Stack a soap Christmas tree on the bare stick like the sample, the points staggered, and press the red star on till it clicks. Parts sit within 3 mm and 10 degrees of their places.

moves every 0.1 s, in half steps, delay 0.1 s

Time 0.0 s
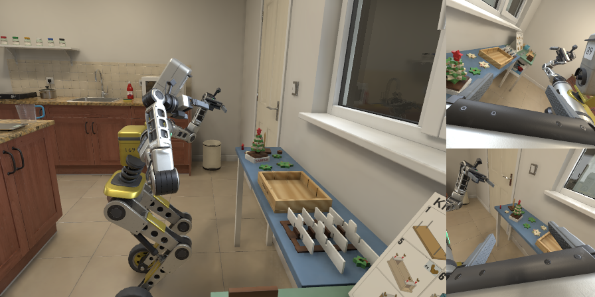C516 R477542521561529574577458453110e459586442 L494553636528518406411470467110e445607684

hold
R500496500 L500496500
R500484500e500484500 L500484500e500484500
R500470500e503470500 L500470500e500468500
R500456500e496456498 L500456500e500458500
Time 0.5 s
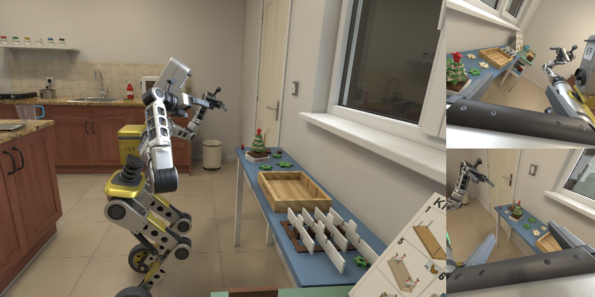C516 R477540521561529574577458453110e458584442 L494551636528518406410470467110e446606684

R500448500e488446495 L500448500e504450502
R500452500e492450497 L500452500e501452502
R500456500e499456498 L500456500e500456500
R500456500e500456500 L500456500e500456500
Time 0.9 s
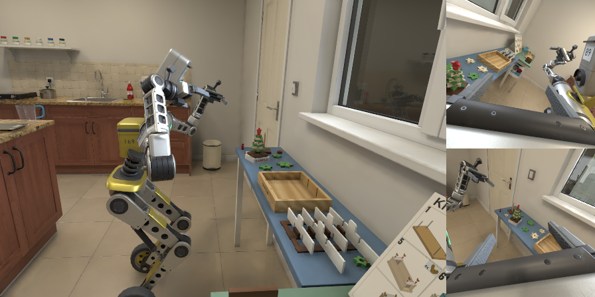C516 R477529521561529574577458453110e457574441 L494540636528518406411470467110e446596685

R500456500e503458500 L500458500e500458500
R500458500e501458502 L500460500e500460500
R500460500e501460502 L500460500e500460500
R500462500e503462500 L500460500e500462500
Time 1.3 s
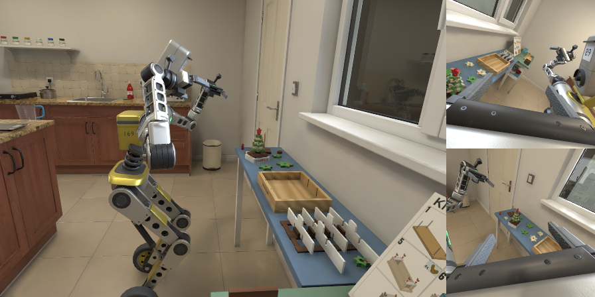C516 R477520521561529574577458453110e457564441 L494531636528518406411470467110e446586685

R500464500e501464502 L500464500e500464500
R500472500e508472503 L500472500e496470498
R500484500e515486508 L500484500e495482497
hold
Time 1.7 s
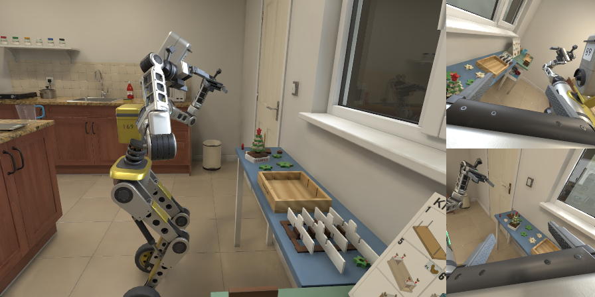C516 R477513520561529574577458453110e457557442 L494524636528518406410470467110e446579684

hold
hold
hold
hold
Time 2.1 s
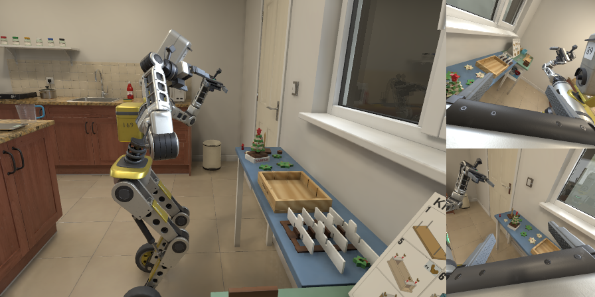C516 R477513521561529574577458453110e459557442 L494524636528518406410470467110e445578684

B506500494
B519500481
B535499465
B547498454
